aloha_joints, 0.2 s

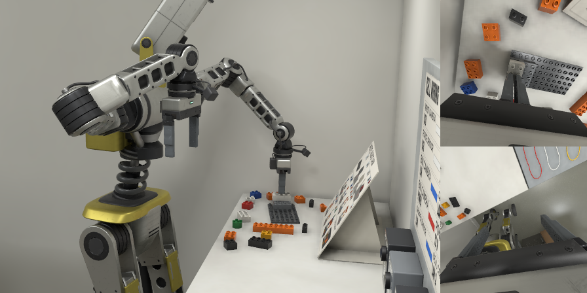R joints 113 68 -78 134 -59 107 -109, 270 -240 370, 0 0 -100, 0 -100 0, 110. L joints 7 100 -50 100 -85 47 -154, 269 528 65, -1 0 -100, 39 -92 -1, 5. Torso joints 475. Base. Camera 934 -1533 687, -39 89 -21, 91 40 1
[0.129, 1.754, -0.867, 1.746, -1.491, 0.827, -2.688, 0.04, 1.975, 1.193, -1.355, 2.335, -1.035, 1.875, -1.899, 1.00, 0.475, 0.000, 0.000, 0.000]

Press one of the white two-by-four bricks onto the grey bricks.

[0.119, 1.707, -0.864, 1.709, -1.518, 0.826, -2.692, 0.07, 1.974, 1.179, -1.358, 2.329, -1.036, 1.874, -1.892, 1.00, 0.475, 0.000, 0.000, 0.000]
